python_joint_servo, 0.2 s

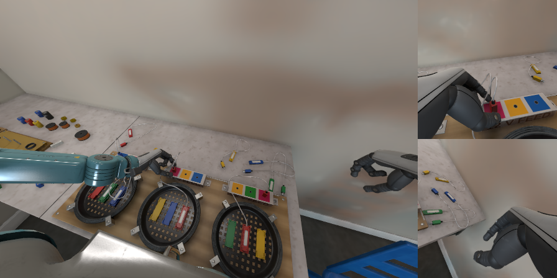R joints 66 88 -57 127 79 -55 17, 438 -331 170, 0 0 -100, 91 42 0, 14, tips 15 27 125, 15 67 125, 7 43 74. L joints 87 85 -122 135 -3 -28 127, 387 235 48, 9 -59 -80, -99 -17 1, 15, tips 15 -26 124, 15 -68 125, 6 -44 73. Torso joints 263. Base. Head 16 48. Camera 162 22 524, 64 18 -74, 27 -96 0
right.servo_j([1.149, 1.540, -0.989, 2.222, 1.382, -0.953, 0.296])
right.gripper.move(0.014)
right.move_thumb(0.015, 0.027, 0.125)
right.move_index(0.015, 0.067, 0.125)
right.move_middle(0.007, 0.043, 0.074)
left.servo_j([1.527, 1.480, -2.136, 2.360, -0.046, -0.484, 2.211])
left.gripper.move(0.015)
left.move_thumb(0.015, -0.026, 0.124)
left.move_index(0.015, -0.068, 0.125)
left.move_middle(0.006, -0.044, 0.073)
torso.move(0.263)
base.move(0.000, 0.000, 0.000)
head.move(0.278, 0.836)

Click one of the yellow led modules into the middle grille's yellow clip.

right.move_thumb(0.016, 0.027, 0.125)
left.servo_j([1.531, 1.483, -2.136, 2.362, -0.038, -0.483, 2.203])
left.gripper.move(0.014)
left.move_middle(0.006, -0.044, 0.074)
head.move(0.275, 0.837)
